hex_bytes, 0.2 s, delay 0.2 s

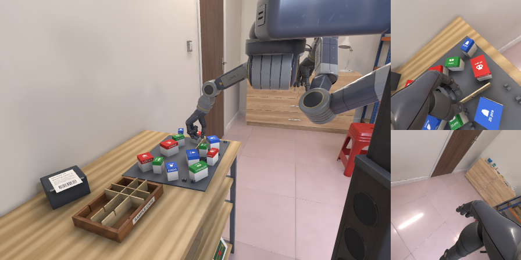R 464 201 972, 0 100 0, 2 0 100, 96, tips 15 -12 123, 21 106 124, 4 106 125, -13 107 122, -28 104 102. L -1 398 925, 19 98 -7, 92 -20 -34, 11, tips 15 -34 124, 24 -60 125, 6 -60 125, -10 -40 66, -21 -39 59. Base. Camera 1259, -2 37 93, 100 5 0

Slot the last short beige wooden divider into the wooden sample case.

8008008008008008000008008008008008008008008008008008008008008008008007F68497E2801800E26800800800800800800800800800800800800800800800800800800
